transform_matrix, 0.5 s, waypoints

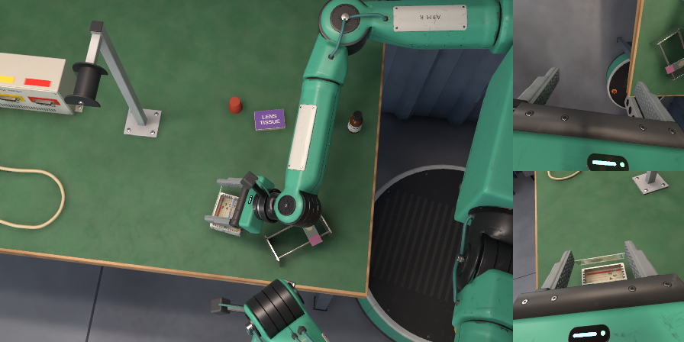R 608 230 86, 84 4 -54, 4 -100 0, 74. L 404 449 209, 0 0 -100, 0 -100 0, 110. Camera 358 571 1403, 14 -31 -94, -94 -33 -3
right matrix: 0.537 0.042 0.842 0.608 0.023 -0.999 0.035 0.230 0.843 0.001 -0.538 0.086; gripper: 0.074
left matrix: 1.000 0.000 -0.002 0.404 0.000 -1.000 -0.002 0.449 -0.002 0.002 -1.000 0.209; gripper: 0.110

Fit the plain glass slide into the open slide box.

right matrix: 0.591 0.037 0.805 0.609 0.023 -0.999 0.028 0.231 0.806 0.002 -0.592 0.080; gripper: 0.072
left matrix: 1.000 0.000 -0.001 0.404 0.000 -1.000 -0.001 0.448 -0.001 0.001 -1.000 0.209
